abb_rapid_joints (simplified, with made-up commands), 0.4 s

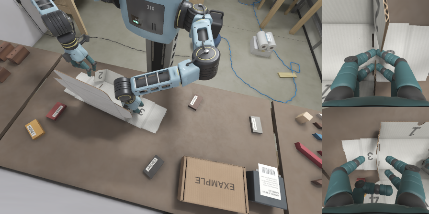R joints 104 44 -94 107 -78 91 152, 448 -142 943, 0 3 -100, -2 100 3, 44, tips 19 -30 131, 19 30 131, -19 30 131, -19 22 85. L joints 96 31 -107 88 -76 82 145, 474 121 826, -17 -1 -98, -1 100 -1, 0, tips 19 8 131, 19 -5 130, -19 -7 128, -19 7 128. Torso joints 609. Base. Camera 728 349 1489, -43 -15 -89, -43 90 6
T_ROB_R: MoveAbsJ [103.6,44.1,-94.0,107.0,-78.5,90.6,151.7], v10, fine, tool0;
T_ROB_R: g_MoveTo 43.7;
T_ROB_R: Set_thumb [18.9,-29.9,131.0];
T_ROB_R: Set_index [18.6,30.1,131.2];
T_ROB_R: Set_middle [-18.6,30.4,131.2];
T_ROB_R: Set_ring [-18.6,21.5,84.8];
T_ROB_L: MoveAbsJ [95.6,30.6,-106.8,87.6,-75.8,81.5,144.7], v10, fine, tool0;
T_ROB_L: g_MoveTo 0.0;
T_ROB_L: Set_thumb [19.0,8.2,130.7];
T_ROB_L: Set_index [18.6,-4.7,130.3];
T_ROB_L: Set_middle [-18.6,-6.9,128.0];
T_ROB_L: Set_ring [-18.6,6.7,128.3];
Set_torso [608.8];
Set_base [0.0,0.0,0.0];

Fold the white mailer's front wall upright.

T_ROB_R: MoveAbsJ [103.9,40.5,-94.3,106.2,-78.8,91.6,154.4], v40, fine, tool0;
T_ROB_R: g_MoveTo 43.8;
T_ROB_R: Set_thumb [18.4,-29.9,130.3];
T_ROB_R: Set_index [18.6,30.4,131.4];
T_ROB_R: Set_middle [-18.6,30.1,131.2];
T_ROB_R: Set_ring [-18.6,21.6,85.2];
T_ROB_L: MoveAbsJ [95.1,29.1,-106.7,85.0,-74.5,83.2,143.4], v30, fine, tool0;
T_ROB_L: Set_thumb [19.1,5.6,129.8];
T_ROB_L: Set_index [18.6,-1.9,129.0];
T_ROB_L: Set_middle [-18.6,9.0,119.6];
T_ROB_L: Set_ring [-18.6,-7.1,121.3];
Set_base [0.0,0.1,0.0];
